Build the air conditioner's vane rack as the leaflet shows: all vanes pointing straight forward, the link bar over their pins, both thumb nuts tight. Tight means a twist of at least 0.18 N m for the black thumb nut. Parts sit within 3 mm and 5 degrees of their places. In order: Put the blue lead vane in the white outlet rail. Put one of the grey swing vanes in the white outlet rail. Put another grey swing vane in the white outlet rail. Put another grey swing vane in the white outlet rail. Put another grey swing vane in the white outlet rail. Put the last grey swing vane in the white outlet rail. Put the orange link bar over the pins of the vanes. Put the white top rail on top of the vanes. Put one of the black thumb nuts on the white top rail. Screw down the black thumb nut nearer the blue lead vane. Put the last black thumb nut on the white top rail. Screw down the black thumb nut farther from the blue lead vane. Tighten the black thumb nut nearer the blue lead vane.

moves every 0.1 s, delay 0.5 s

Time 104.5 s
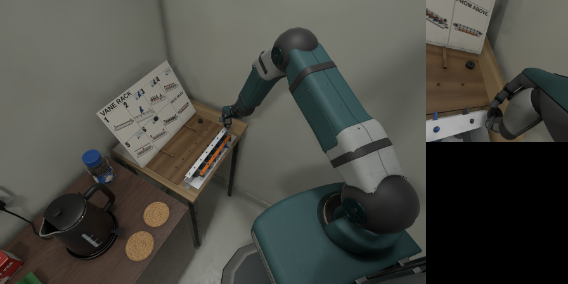C552 R518700430491599495477503597007t510531623i518560624m507545562e548570366

R503491503500502501500t500492500i500507500m500499502
R495485505501505504500t502492500i499509500m500499506
R481489513502511511500t503495500i498506500m500500507
R470497521503516518500t503499500m500500506
R465501525504519523500t502501500m500500506
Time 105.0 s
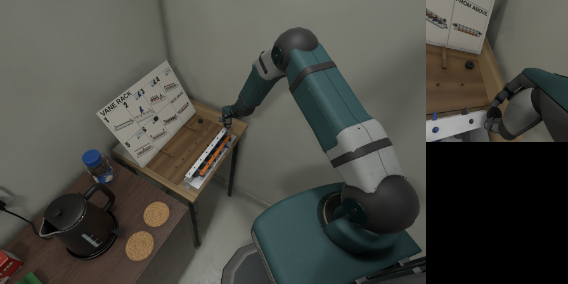C552 R518700431491599495477503597010t511528624i518562625m507545562e548570366

R464502525504519525500t501502501
R463502525503518526500
R465504524502516526500
R472517520501513522500
R480530515501509516500
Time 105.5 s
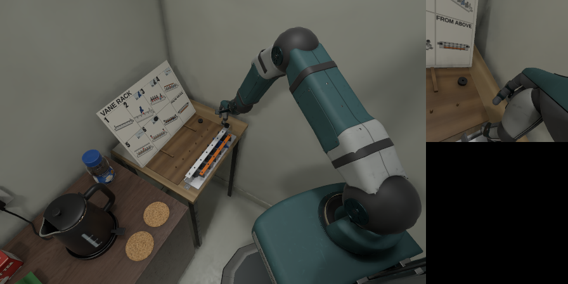C552 R511695437475597500493498600022t514521624i516571625m507544569e547570366

R490533508501505509500
R498527503m499500501
R502516500
hold
hold
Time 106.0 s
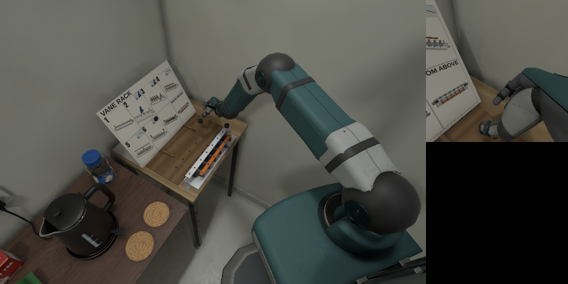C552 R491698450438576517525499597020t515523625i516571625m507544574e540588368

hold
R500506500
R500512500t500506500i499497501
R500514501
R501512500t500506500i499495500
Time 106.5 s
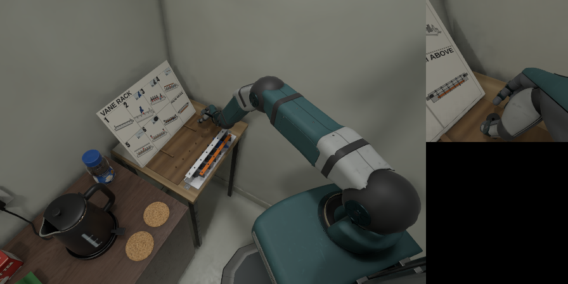C552 R488709452433571520529501596020t515523625i516571625m506544574e539602368

R501507500t500505500i500493500
Rt500505500i500493500
Rt500500499i500497499
R500501500500500500500t500504498i501494498m500500499
R500500500t500509497i501491497m500500497
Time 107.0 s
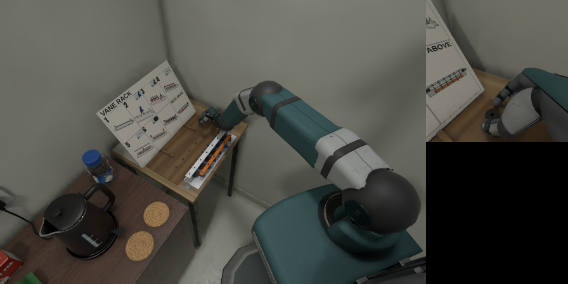C552 R488713452433571520529501596015t515527625i515570626m506544574e540606368

R500491500
R500480500t500507498i501494498m500500497
R500468498t501504499i501496499m500500497
R499461495i500497499m500500497
R498466482500498500500m500500497
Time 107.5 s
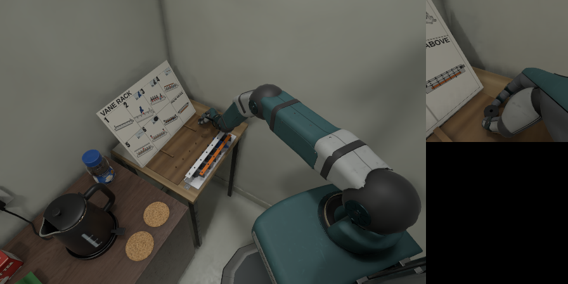C552 R488715453433571521530500596011t516529624i515565626m506544574e540608368

R496477467500497500500t500505499i500496499
R495488458500496500500t500506499i501495499
R494496454500496500500t500507499i501494499m500500498
R493500453500495500500i501493499
R493501452499495500500t500508498i501492498m500500497
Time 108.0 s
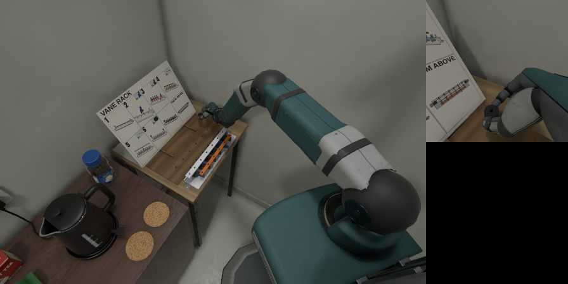C552 R488702452433571521530500596010t516529624i515565625m506544569e540595368

R494501452499495500500
R493500452500494500500m500501498
R493501452500494500500
R493500453500494500500
R493500453500494500500
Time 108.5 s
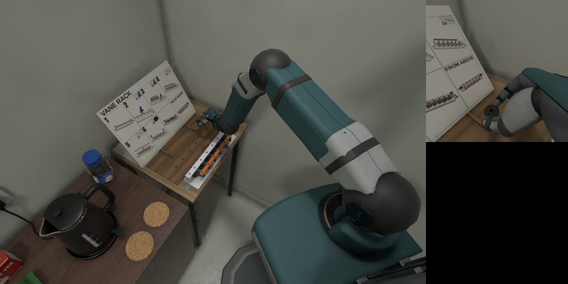C552 R487696430431571516523499597010t516530624i515565626m506544566e535580363

R494501453500493500500
R494501453499493500500
R493500453499493500500
R493500453500492501500
R494500455500492501500
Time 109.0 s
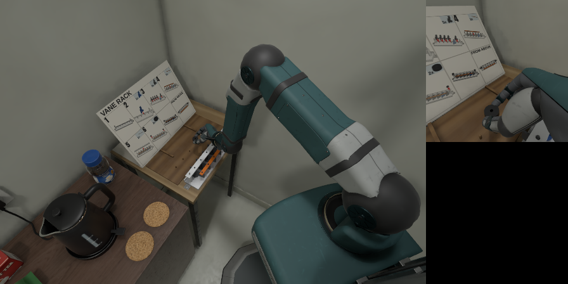C552 R484696404430571509513500599010t515530624i515565625m506545564e529574358

R495500463500493500500
R496500473500495500500
R497501485t501506498i501494498m500500499
R498500494499499500500t500504499i500496499m500499501
R499500499m500499502
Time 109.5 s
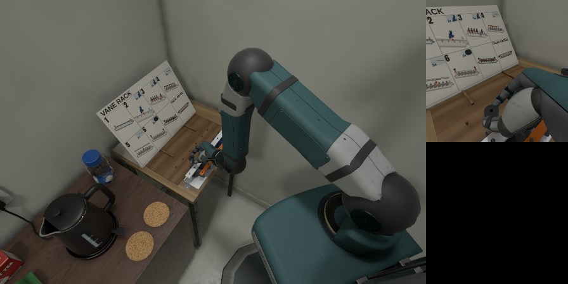C552 R482696379430571500500500600010t515530624i515565625m506545564e521573351

Rt500504499m500499503
R500500500m500500503
hold
hold
hold
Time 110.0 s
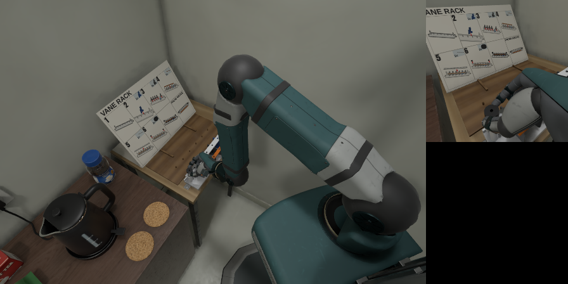C552 R480696367430571494492500600010t516530624i515565625m506545563e517573346

R499500500
hold
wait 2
R501503499502499500500
R501506498503498500500
R500507498
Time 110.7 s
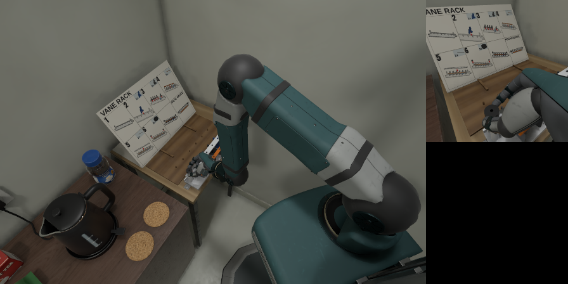C552 R480696367430571494492500600010t516530624i515565625m506544567e517573346

R500506499
R500503500
hold
hold
Rt500503499i500496499m500500501
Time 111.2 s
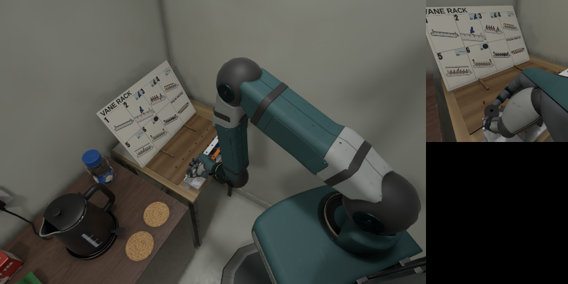C552 R480698366430571495490498599010t516530624i515565625m506544567e516575346

R501500500t500501500i500499500
Rt500499500i500501500m500500499
Rt500497500i500503500m500500499
Rt500495500i500505500
Rt500483500i500516500m500499503
Rt500480500i500518500m500500505
Rt500484500m500500506
hold
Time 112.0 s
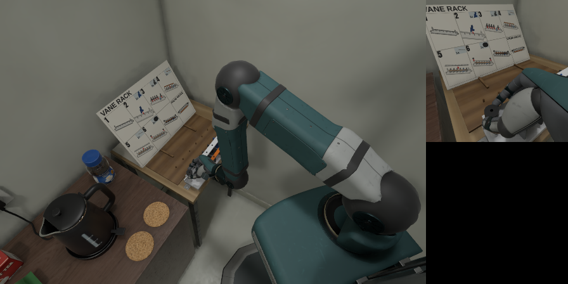C552 R480699366430571495490498599012t515529624i515567626m506544567e516577347

Rm500500503
hold
hold
R500500500500499499500
R500499499502496495500
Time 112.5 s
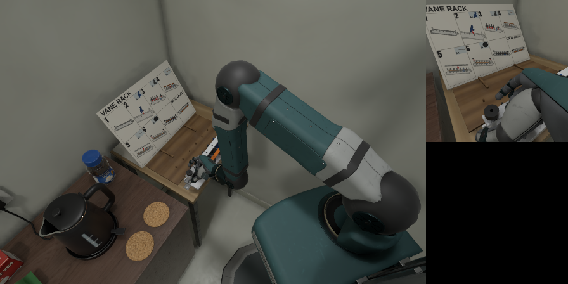C552 R480699366430571495490498599042t515508624i515586626m506544572e516577347

R499498499505493491500
R499498500506491489500
R500499499505491488500
R499498499505491488500
R499498499505490489500
R499498499505490489500
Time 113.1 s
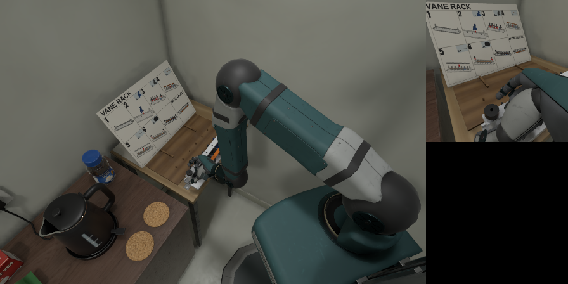C552 R480699366434575494486496599044t515506624i515587626m506544574e516576346

R500499498505490489500
R499499498505489489500
R500499498505489489500
R500499499505489490500
R500499498504489490500
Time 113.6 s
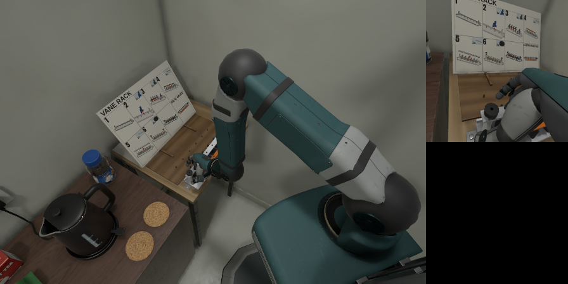C552 R480699366453588492468491594044t515506624i515587626m506544574e517569344

R500499498504489490500
R500499498504488490500
R500499498504488490500
R500499497504488490500
R500499497504488490500
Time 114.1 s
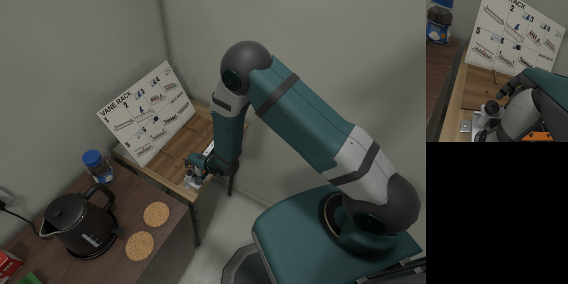C552 R481699365473596494447491584044t515506624i515587626m506544574e518564342

R502500498504489491500
R509500500
R517500501501501498500
R519501497
R517500490
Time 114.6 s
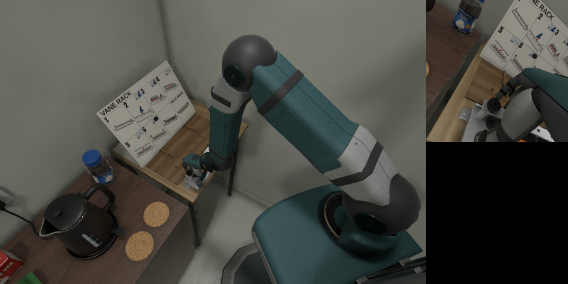C552 R482699364493600498428497570044t515506624i515587626m506544574e518560340

R510500484500499500500i501495500
R502500481500497500500i502493500
R491500483500495500500i504494501
R481501488500495499500i504497501
R479501498
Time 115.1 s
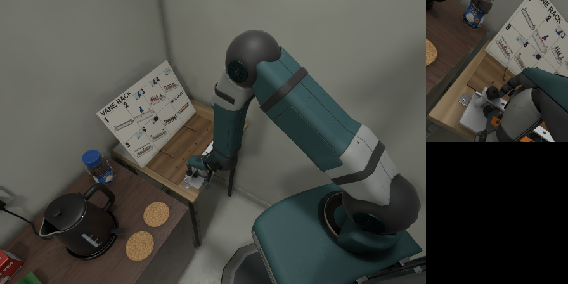C552 R489699363500600500424499565047t515506624i514592625m506544574e520559341

R482500508i501503500
R490499515500502500500i500504500
R498499518500504500500i499506500
R508500516500504501500i498507500
R517500511500504500500
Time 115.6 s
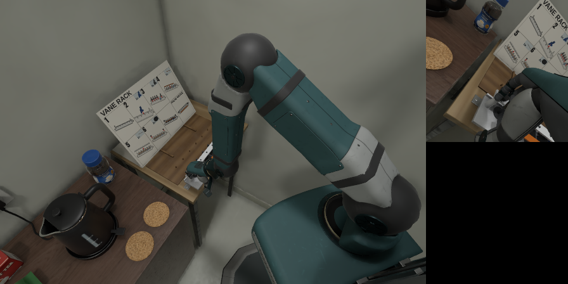C552 R486699356500600500421500561042t515506624i516583626m506544574e518558338

R520500501500503500500i497500499
R518499492i497496500
R512500485500499500500i498493500
R504500481500497500500i501490501
R492500483500496500500i503490501
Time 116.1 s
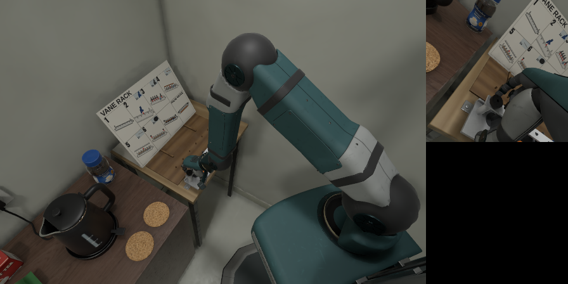C552 R485699363500600500423500564046t515507624i517591626m506544574e518559339

R481500486500494500500i504492501
R477501496
R481500507i502503500
R490499515500501500500i501505500
R499499518500503500500i500507500
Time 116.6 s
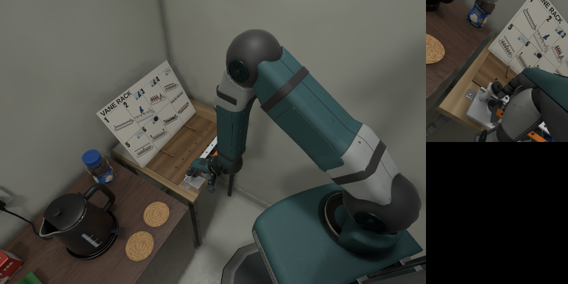C552 R491699359500600500423500564044t515506624i512588625m506544574e520558340

R509500516500505500500i499508500
R517500511500505501500i498504500
R520500501i498500500
R519500492i498496500
R512500485500499499500i498493500
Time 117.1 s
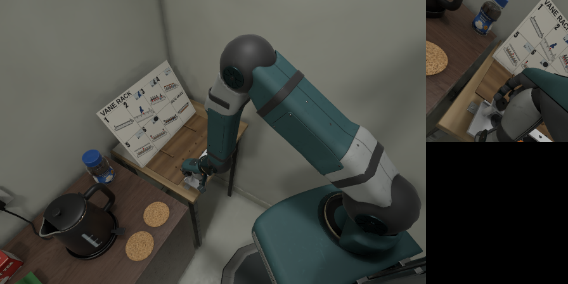C552 R483699360500600500421500561042t515507624i518583626m506544574e517559337

R504500481499497499500i500489501
R493500482500496500500i503489501
R481500485500494500500i504490501
R475501493i503497501
R480500506i502503501
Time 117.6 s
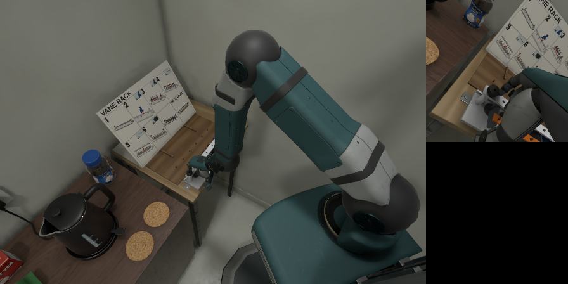C552 R490699362500600501424499565049t515506624i513596624m506544574e520559341

R490500515500501500500i501505501
R498499517500503500500i500506500
R501500512i499507500
R503500507i498504499
R503500503500501501500i497502499
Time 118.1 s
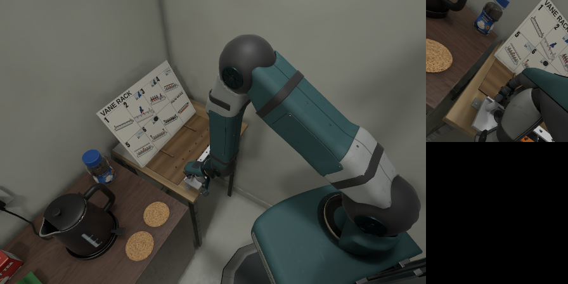C552 R484699357500600500421500561041t515506624i516581626m506544574e517558337

hold
Ri498500500
Ri500499500
hold
hold
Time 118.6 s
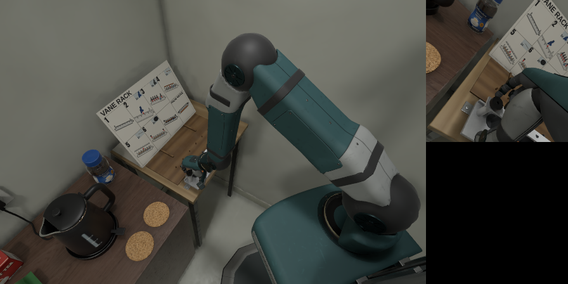C552 R483699363500600500422500563045t515507624i517588626m506544574e518559339

hold
Ri501498500
hold
hold
R508500502500502500500i500498501
R516500504500503500500
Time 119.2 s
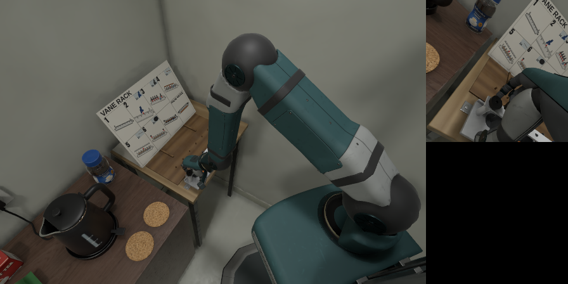C552 R483699363500600500422500563045t515506624i515588625m506544574e518559339

R519500498
R518500491i499494500
R511500484500499500500
R502500481500497500500i501493500
R491500484500496499500i502495500
R483500490500495499500i502499500
R482500501i501502500
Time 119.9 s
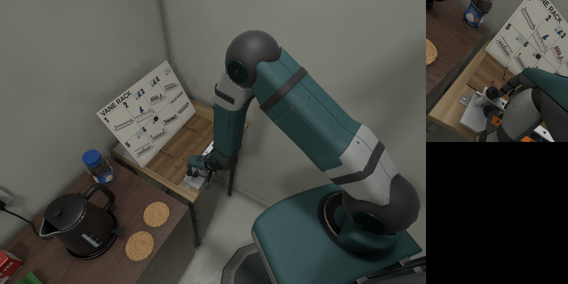C552 R489699363500600500424499565047t515506624i514592625m506544574e520559341

R484500509i500504500
R490499515500502501500i499507500
R498499519500504501500i498509500
R509500517500505500500i497509500
R518500512500505500500i497504499
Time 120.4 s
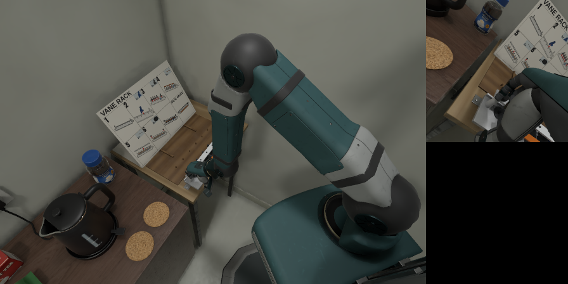C552 R487699356500600500421500561042t515506624i516583625m506544574e518558338

R520500501i497500500
R518500492i498496500
R511500486500499500500i499495500
R502500482500497500500i501492501
R492500484500495500500i503493501
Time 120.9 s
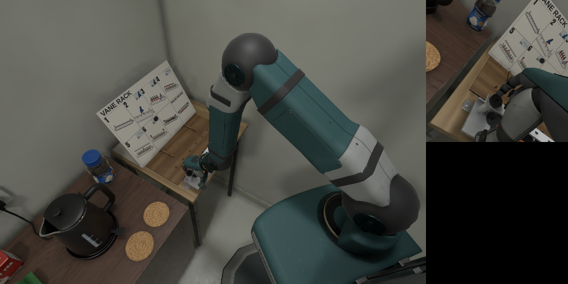C552 R485699363500600500423500564047t515507624i516593625m506544574e518559339

R481500486500494499500i504493501
R477501496
R481500508i502503500
R490499516500501501500i501505500
R497499518500503501500i499507500
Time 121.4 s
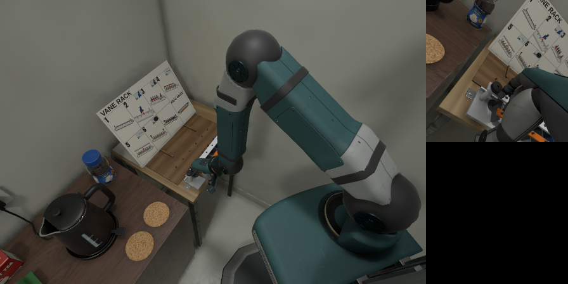C552 R491699359499600500424499564045t515506624i512589625m506544574e520558340

R500499514500503500500i499509500
Ri497506500
R503500503i497502499
hold
R502500501i499498500
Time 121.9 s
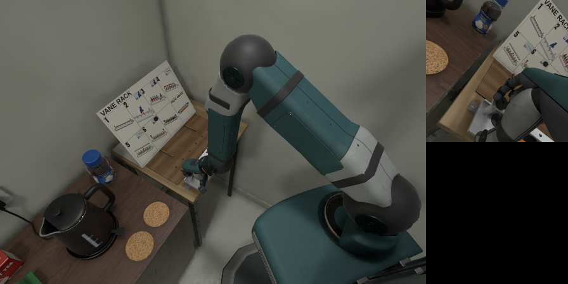C552 R483699360500600500421500561041t515507624i519582626m506544574e517559338

R509500504500502500500
R515500505500503500500i500497500
R517500498500502500500
R517500490i499494500
R511500484500499500500i500493501
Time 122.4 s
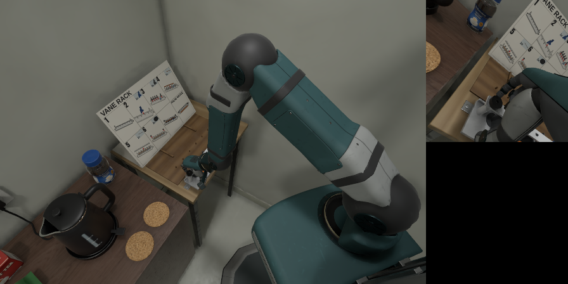C552 R483699362500600500422500563046t515506624i515590625m506544574e518559339

R502500481500497500500i502491501
R491500485500495500500
R483500491500495500500i501499500
R482500500i500503500
R484500509i500505500
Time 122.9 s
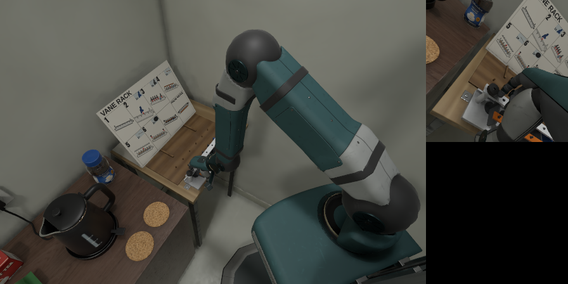C552 R491699361500600500424500565046t515506624i513591625m506544574e520559341

R490499516500502500500i500509500
R497499519500503500500i498510500
R500499515i497512499
R502500511500502501500i496514499
R503500510i495515499
